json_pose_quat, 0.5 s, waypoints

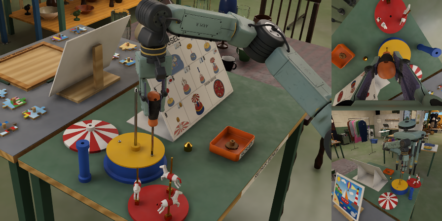R 666 280 224, -4 1 -100, 55 83 -2, 31. Base. Camera -20 1034 835, 55 -65 -52, -74 -67 4
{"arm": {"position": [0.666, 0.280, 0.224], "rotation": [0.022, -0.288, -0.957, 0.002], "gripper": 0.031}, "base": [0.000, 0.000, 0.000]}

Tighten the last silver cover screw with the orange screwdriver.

{"arm": {"position": [0.669, 0.282, 0.221], "rotation": [0.018, -0.761, -0.648, -0.010], "gripper": 0.023}}
